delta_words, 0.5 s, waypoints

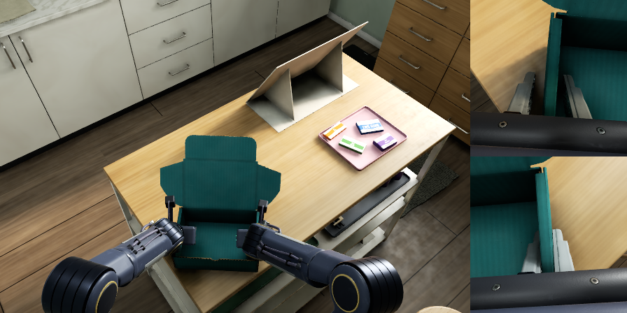R 58 1042 553, 3 86 51, 100 0 -5, 9. L -162 1041 566, 3 86 51, 100 0 -5, 32. Base. Camera 1928, 0 77 63, 100 0 0

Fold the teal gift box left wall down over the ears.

R right 1 down 1 away 1 tipaway 1 close 9 L left 1 up 40 tipaway 0 open 18 B500500500
